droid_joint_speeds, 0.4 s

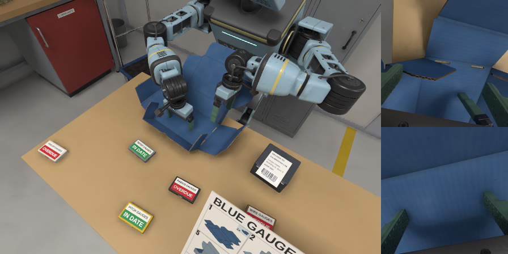R joints 122 8 -92 70 95 -91 -118, 557 -10 16, -11 0 -99, 0 -100 0, 103. L joints 133 37 -91 120 86 -89 -7, 471 128 98, 22 0 -97, 97 0 22, 110. Torso joints 312. Base. Camera 993 371 712, -50 -37 -79, -62 78 3

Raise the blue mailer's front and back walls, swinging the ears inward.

[0.00, 0.00, 0.00, 0.01, 0.00, 0.00, 0.01, 0.05, -0.03, -0.12, 0.05, -0.52, 0.07, -0.02, -0.41, 0.00, 0.000, 0.000, 0.000, 0.000]
